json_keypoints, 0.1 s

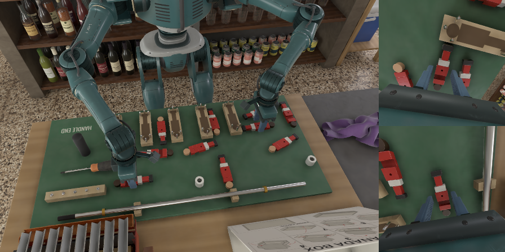R 605 -273 860, 1 0 -100, 100 -8 1, 44. L 494 209 859, 0 0 -100, -100 8 0, 44. Base. Camera 1049 -197 1655, -60 15 -79, 24 97 0
{"right": {"points": [604.3, -272.1, 980.1, 573.7, -270.0, 859.8, 637.2, -275.0, 860.4]}, "left": {"points": [493.7, 208.9, 979.2, 462.4, 212.0, 859.1, 525.9, 206.7, 859.3]}, "base": [0.0, 0.0, 0.000]}

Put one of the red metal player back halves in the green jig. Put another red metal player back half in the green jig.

{"right": {"points": [604.4, -271.0, 966.1, 593.7, -270.6, 846.0, 617.3, -272.4, 846.2]}, "left": {"points": [492.7, 210.1, 966.2, 482.2, 210.5, 846.0, 505.9, 208.5, 846.3]}, "base": [0.1, 0.0, 0.000]}
